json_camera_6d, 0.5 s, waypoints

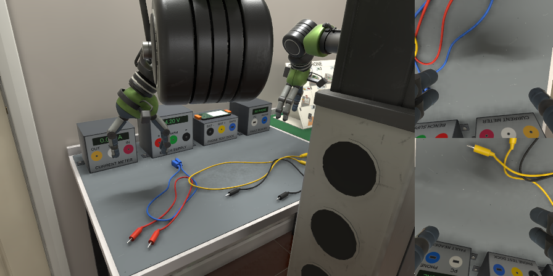R 261 -87 881, -13 89 45, -58 30 -76, 95, tips 0 -57 145, 12 56 146, -12 56 146. L -161 26 662, -6 88 46, -94 10 -32, 96, tips 0 57 146, 12 -56 147, -12 -56 147. Base. Camera 392, 1 -93 -38
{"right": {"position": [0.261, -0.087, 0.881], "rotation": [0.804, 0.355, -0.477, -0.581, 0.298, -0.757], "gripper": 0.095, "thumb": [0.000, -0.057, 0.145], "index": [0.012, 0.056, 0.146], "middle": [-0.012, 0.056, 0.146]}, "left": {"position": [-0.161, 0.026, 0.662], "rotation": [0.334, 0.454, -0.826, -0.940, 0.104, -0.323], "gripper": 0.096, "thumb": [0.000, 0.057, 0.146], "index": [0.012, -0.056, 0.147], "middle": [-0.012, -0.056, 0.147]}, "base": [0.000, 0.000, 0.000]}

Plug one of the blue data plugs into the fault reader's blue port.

{"right": {"position": [0.262, -0.087, 0.882], "rotation": [0.804, 0.354, -0.478, -0.581, 0.297, -0.758], "gripper": 0.049, "thumb": [0.000, -0.033, 0.130], "index": [0.012, 0.031, 0.131], "middle": [-0.012, 0.031, 0.131]}, "left": {"position": [-0.087, 0.045, 0.746], "rotation": [0.660, 0.322, -0.679, -0.749, 0.222, -0.624], "gripper": 0.054, "thumb": [0.000, 0.035, 0.132], "index": [0.012, -0.033, 0.133], "middle": [-0.012, -0.033, 0.133]}, "base": [0.000, 0.000, 0.000]}
